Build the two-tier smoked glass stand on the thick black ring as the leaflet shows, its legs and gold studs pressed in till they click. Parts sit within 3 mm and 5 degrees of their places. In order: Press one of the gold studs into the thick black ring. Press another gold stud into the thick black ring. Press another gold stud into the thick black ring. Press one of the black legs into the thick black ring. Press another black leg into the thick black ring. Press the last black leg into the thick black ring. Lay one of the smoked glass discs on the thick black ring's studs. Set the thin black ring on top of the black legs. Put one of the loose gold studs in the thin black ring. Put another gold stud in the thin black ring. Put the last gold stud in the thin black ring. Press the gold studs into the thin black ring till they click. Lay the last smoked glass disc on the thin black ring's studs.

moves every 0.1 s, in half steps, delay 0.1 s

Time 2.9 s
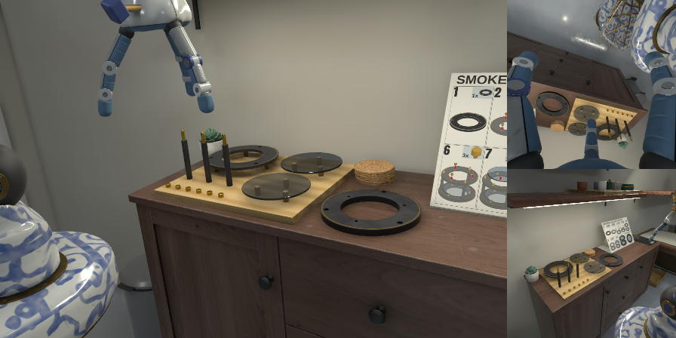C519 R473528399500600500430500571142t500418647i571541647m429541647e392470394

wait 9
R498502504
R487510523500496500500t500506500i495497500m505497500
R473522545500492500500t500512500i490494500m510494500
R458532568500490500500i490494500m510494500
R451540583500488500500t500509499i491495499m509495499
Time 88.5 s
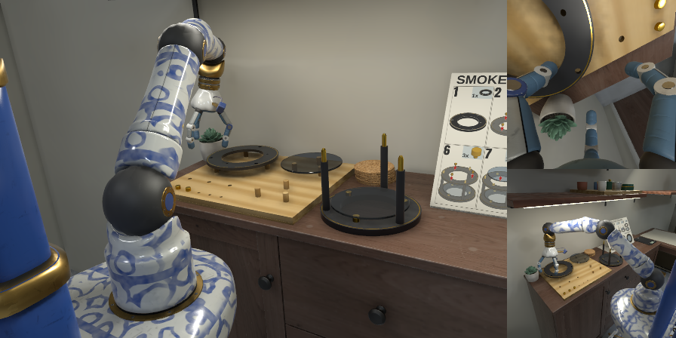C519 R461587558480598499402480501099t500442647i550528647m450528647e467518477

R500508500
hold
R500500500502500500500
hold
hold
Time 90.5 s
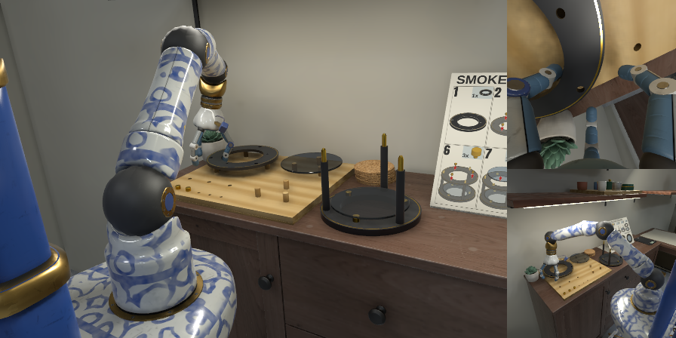C519 R461599558479598501402479500082t500449647i541523647m459524647e469519478

Ri495498500m504497500
Ri495498500m504497500
Ri496498500m505498500
Ri496497500m505498500
Ri496497500m505497500
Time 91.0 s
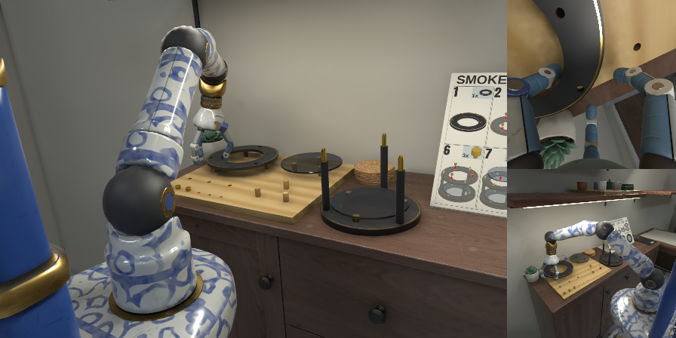C519 R461599558479598501402479500074t500447647i535521647m464520647e469519478

Ri496497500m505497500
Ri495497500m505497500
Ri495498500m505497500
Ri495498500m505497500
Ri495498500m505497500
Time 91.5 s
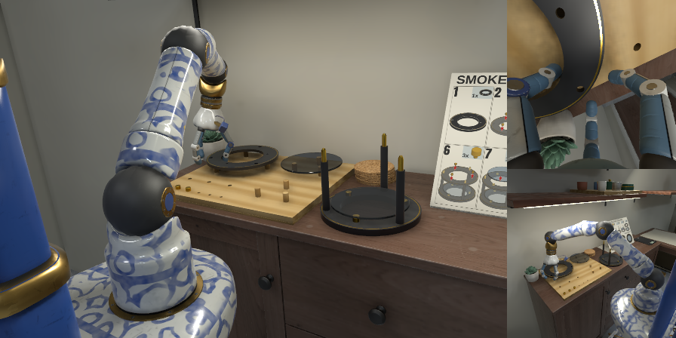C519 R461599558479598501402479500063t500447647i528517647m472516647e469519478

Ri496497500m505497500
Ri496497500m505497500
Ri496497500m505497500
Ri495497500m505497500
Ri495497500m505497500
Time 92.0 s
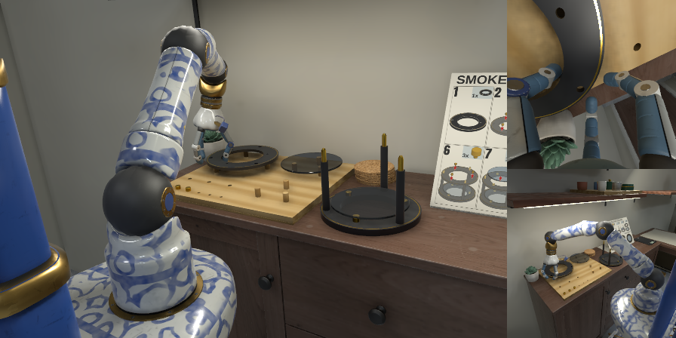C519 R461599558479598501402479500054t500448647i523513647m478512647e469519478

Ri495497500m505497500
Ri495497500m505497500
Ri495497500m505497500
Ri495497500m505497500
Ri495497500m505497500
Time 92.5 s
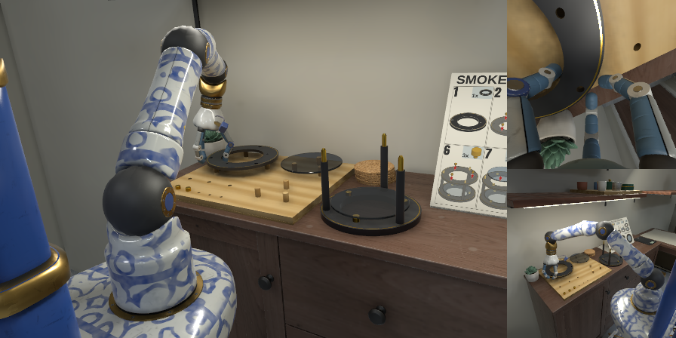C519 R461599558479598501402479500043t500448647i516509647m485508647e469519478

Ri495497500m506497500
Ri495497500m506497500
Ri495497499m506497499
Ri495497499m506496499
Ri495497499m502499499
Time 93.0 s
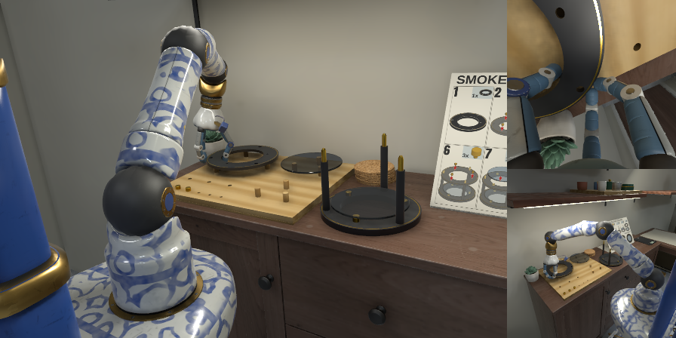C519 R461599558479598501402479500032t500447647i509505647m493505647e469519478

Rt500510499i488493493m512492492
Rt500532492i469482472m531481470
Rt500549481i459476447m542475444
Rt500552478i458475440m543475438
Rt500552477i457475440m544474438
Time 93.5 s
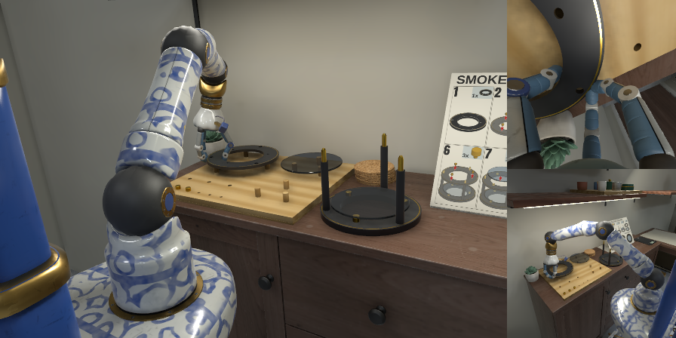C519 R461599558479598501402479500024t500452646i505504645m496503645e469519478

hold
Ri457474441
hold
R500494498
hold
R500494500
R500496500
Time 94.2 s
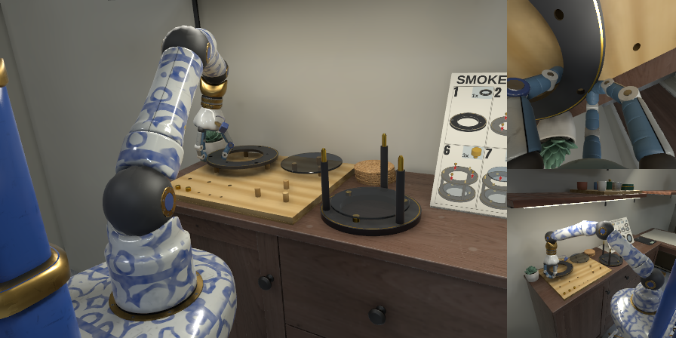C519 R461599558478598501402478500023t500453645i505505645m496504645e469519478

hold
hold
R500486500500500496500
R500474500501500494500
R500460498499500492500
R500448498499500490500
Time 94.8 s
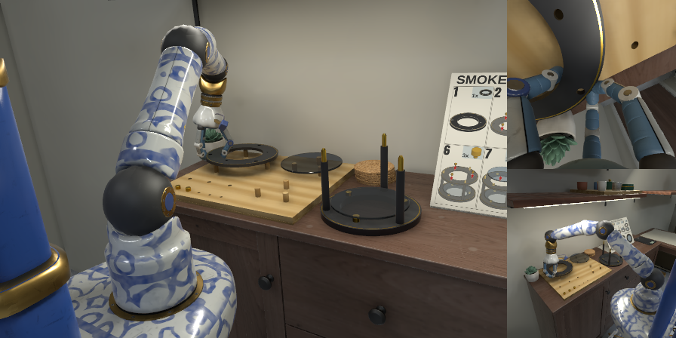C519 R461597558479598501402479500023t500453645i505505644m496504645e469518478

R500442500
R500444500
R500466500
hold
hold
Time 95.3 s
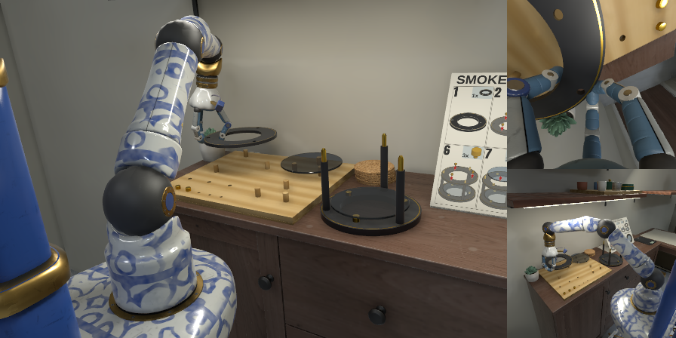C519 R461585558482598501402482500023t500453645i505505644m496504645e467516476

hold
R500496498
hold
R509492491
R524488479500502496500
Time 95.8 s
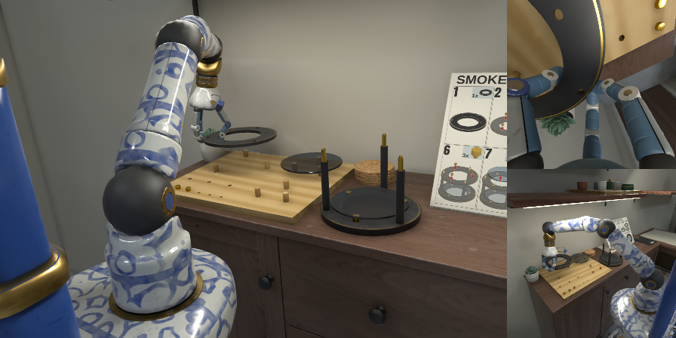C519 R461585558482598501402482500023t500453645i505505645m496504645e467516476

R546478463
R566470447501504494500
R577468436500504496500
R580466430500504496500
R580466432
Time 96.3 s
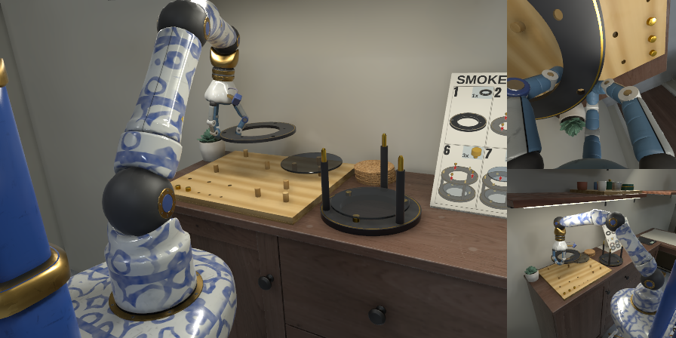C519 R476579545483598502402483503023t500453645i505505644m496504645e471508466

R580466434500502496500
R580468432500504496500
R578468432
R576470430500502496500
R576474430500502496500e502482460
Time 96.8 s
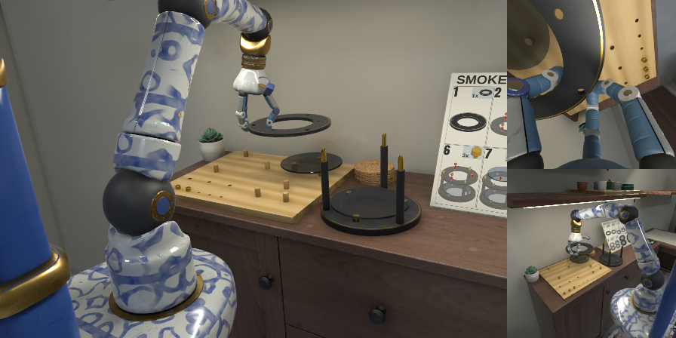C519 R496571528483598504402483505023t500453645i505505644m496504645e476499452

R577478426498504496500t500549478e502484464
R575482424498504496500e504486464
R573488420e504486464
R571492419500502496500
R569494419500502496500
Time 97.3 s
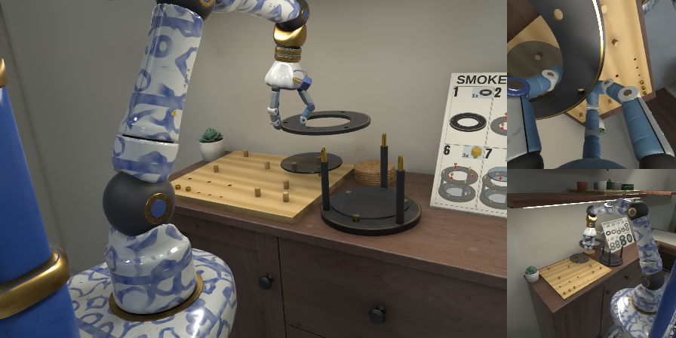C519 R516567507483599504402483508023t500453645i505505644m496504645e477495441

R567496417
R565498419
R558500426
R549498439
R537498454
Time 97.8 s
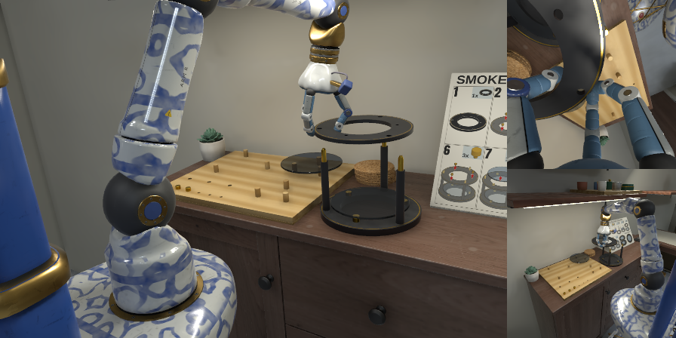C519 R534568485483598505402483508023t500453645i505505644m496504645e481494433

R523498470
R509498487
R502496496
hold
hold
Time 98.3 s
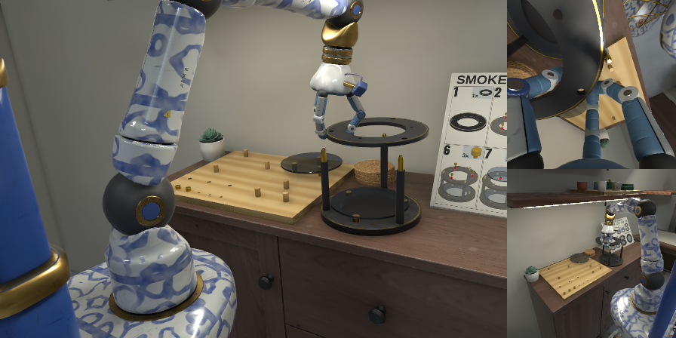C519 R537568481483599505402483508023t500453645i505505644m496504645e481494432

hold
hold
R500498502
hold
R500498500
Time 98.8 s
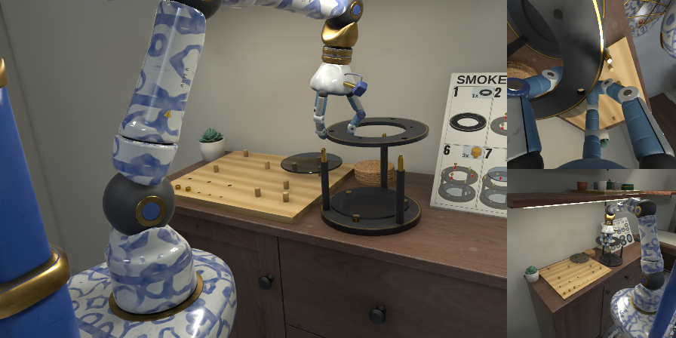C519 R537568482484599504402483508023t500453645i505505644m496504645e482494433

hold
hold
R491498489500502496500
R485498476
R478498465498504496500
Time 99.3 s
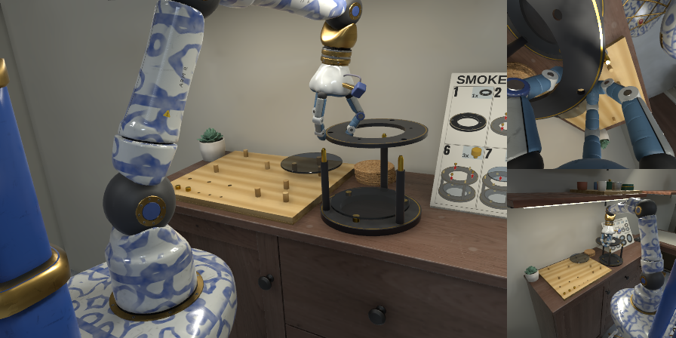C519 R536568480484599505402483509023t500453645i505505644m496504645e481493432

R478500465
R479500470498502496500
R485500476498502496500
R493504487
R498508496
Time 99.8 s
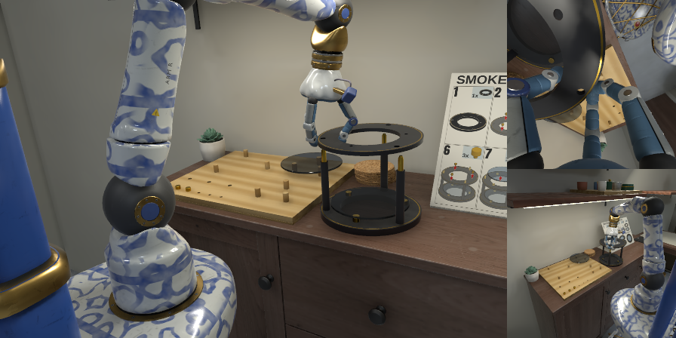C519 R531570473485599504402485512023t500453645i505505644m496504645e474490427

R500510500500500498500
R500512500
R500514500
R500514500
R500510500t500547479
